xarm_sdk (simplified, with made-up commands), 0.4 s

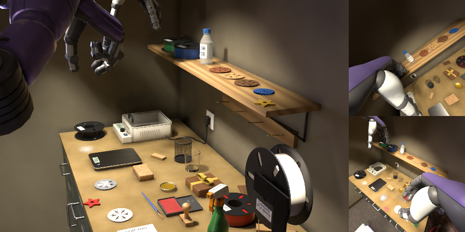R 587 -214 578, -21 31 -93, 96 23 -14, 46, tips 27 45 217, 41 118 219, 11 118 219, -17 70 116, -37 68 104. L 867 271 619, 0 0 -100, -100 0 0, 168, tips 26 18 216, 37 -182 218, 7 -183 219, -22 -184 213, -49 -181 180. Camera 377 -1530 873, 33 89 -33, 94 -35 0
right.set_servo_cartesian([587.1, -213.7, 578.4, -171.3, -20.4, 100.3])
right.set_gripper_position(235)
right.move_thumb(26.5, 45.4, 217.4)
right.move_index(41.2, 118.1, 219.4)
right.move_middle(10.9, 117.9, 218.8)
right.move_ring(-17.2, 70.1, 115.7)
right.move_little(-37.5, 68.3, 104.3)
left.set_servo_cartesian([866.7, 271.2, 618.9, -179.9, 0.0, -89.9])
left.set_gripper_position(850)
left.move_thumb(26.3, 18.5, 216.2)
left.move_index(36.9, -182.4, 218.3)
left.move_middle(7.0, -182.9, 219.3)
left.move_ring(-21.9, -184.0, 212.7)
left.move_little(-49.1, -180.7, 180.0)

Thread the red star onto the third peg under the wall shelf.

right.set_servo_cartesian([594.6, -135.5, 549.9, -175.4, -9.4, 106.6])
right.move_thumb(26.6, 45.2, 217.4)
right.move_index(41.9, 118.3, 218.7)
right.move_middle(11.0, 118.1, 218.9)
right.move_ring(-17.3, 70.3, 115.2)
right.move_little(-37.1, 68.4, 104.4)
left.set_servo_cartesian([866.5, 271.2, 619.3, -180.0, 0.1, -90.0])
